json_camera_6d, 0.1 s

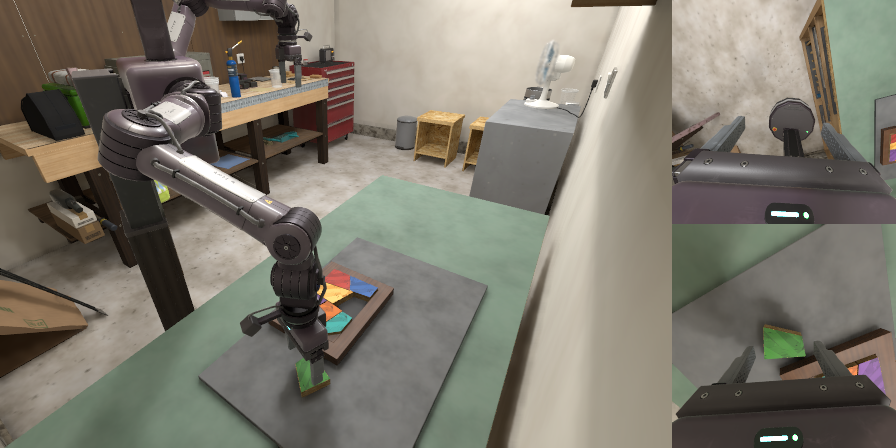R -62 263 652, 1 85 53, -56 -43 71, 84. L -169 -531 1251, 1 85 53, 55 43 -71, 110. Base. Camera 638, -1 -85 -53
{"right": {"position": [-0.062, 0.263, 0.652], "rotation": [-0.826, 0.305, -0.475, -0.564, -0.430, 0.705], "gripper": 0.084}, "left": {"position": [-0.169, -0.531, 1.251], "rotation": [0.832, -0.297, 0.469, 0.555, 0.433, -0.710], "gripper": 0.110}, "base": [0.000, 0.000, 0.000]}

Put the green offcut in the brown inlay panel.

{"right": {"position": [-0.061, 0.267, 0.654], "rotation": [-0.825, 0.304, -0.476, -0.565, -0.427, 0.706], "gripper": 0.084}, "left": {"position": [-0.169, -0.531, 1.252], "rotation": [0.832, -0.298, 0.468, 0.555, 0.432, -0.711], "gripper": 0.110}, "base": [0.000, 0.000, 0.000]}
